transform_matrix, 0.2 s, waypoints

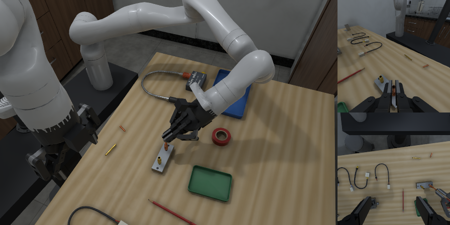R 449 -99 267, 0 0 -100, 0 100 0, 85. L 532 134 98, -52 -62 -58, -77 64 0, 6. Camera 740 -211 703, -33 53 -78, 87 50 -2
right matrix: -1.000 0.000 0.000 0.449 0.000 1.000 0.000 -0.099 0.000 0.000 -1.000 0.267; gripper: 0.085
left matrix: -0.370 -0.768 -0.523 0.532 -0.446 0.641 -0.625 0.134 0.815 0.002 -0.579 0.098; gripper: 0.006

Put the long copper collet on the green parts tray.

left matrix: -0.370 -0.767 -0.524 0.532 -0.445 0.641 -0.625 0.134 0.816 0.001 -0.579 0.119; gripper: 0.000
